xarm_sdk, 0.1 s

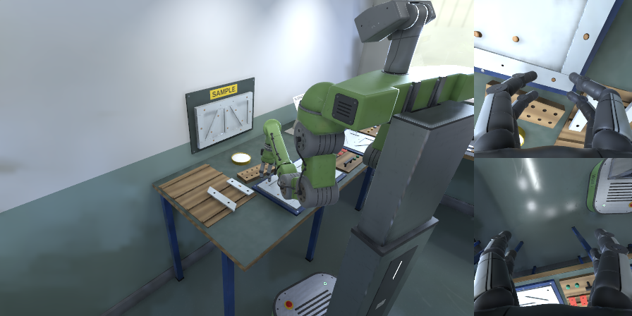R 150 -601 129, 0 0 -100, 0 100 0, 126, tips 18 -74 147, 18 74 147, -18 74 147, -18 -74 147. L 454 87 75, -1 -1 -100, -52 86 0, 50, tips 18 32 146, 18 -33 146, -18 -33 146, -18 33 147. Base. Camera -414 728 809, 76 -40 -51, -47 -88 0
right.set_servo_cartesian([149.6, -601.3, 128.9, 179.9, -0.1, 180.0])
right.set_gripper_position(850)
right.move_thumb(18.4, -73.8, 146.7)
right.move_index(18.4, 73.7, 146.7)
right.move_middle(-18.4, 73.7, 146.7)
right.move_ring(-18.4, -73.7, 146.7)
left.set_servo_cartesian([454.4, 87.4, 75.0, -179.8, -0.5, -148.8])
left.set_gripper_position(334)
left.move_thumb(18.0, 32.5, 146.2)
left.move_index(18.4, -33.1, 146.5)
left.move_middle(-18.4, -32.7, 146.3)
left.move_ring(-18.4, 32.7, 146.7)
base.move(0.0, 0.0, 0.0)

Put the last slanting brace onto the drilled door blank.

right.set_servo_cartesian([149.8, -601.6, 128.7, 179.9, 0.0, 180.0])
right.move_index(18.4, 73.6, 146.7)
left.set_servo_cartesian([464.0, 143.0, 73.4, -180.2, -0.1, -152.3])
left.set_gripper_position(335)
left.move_thumb(18.0, 32.8, 146.2)
left.move_index(18.4, -32.8, 146.4)
left.move_middle(-18.4, -32.8, 146.2)
left.move_ring(-18.4, 32.9, 146.3)
base.move(-0.1, 0.0, 0.0)
